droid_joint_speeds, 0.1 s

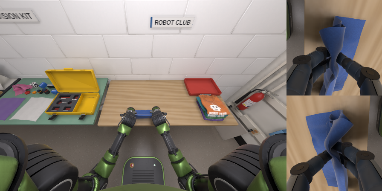R joints -24 -11 117 -23 -54 -147, 489 -89 87, 28 6 -96, -96 6 -28, 0, tips 0 -6 147, 12 4 148, -12 6 147. L joints -26 -12 118 -27 -57 -143, 480 88 87, 27 -5 -96, 96 10 27, 0, tips 0 8 146, 12 -4 147, -12 -4 148. Torso joints 657. Base. Head 0 52. Camera 107 0 856, 61 0 -79, 0 -100 0

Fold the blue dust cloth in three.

[0.18, 0.41, -0.28, 0.37, -0.61, -0.29, 1.00, 0.000, 0.000, 0.000, 0.000, 0.000, 0.000, 0.000, 0.000, 0.000, 0.18, 0.40, -0.27, 0.39, -0.58, -0.30, 1.00, 0.000, 0.000, 0.000, 0.000, 0.000, 0.000, 0.000, 0.000, 0.000, 0.000, 0.000, 0.000, 0.00, 0.00, 0.00]
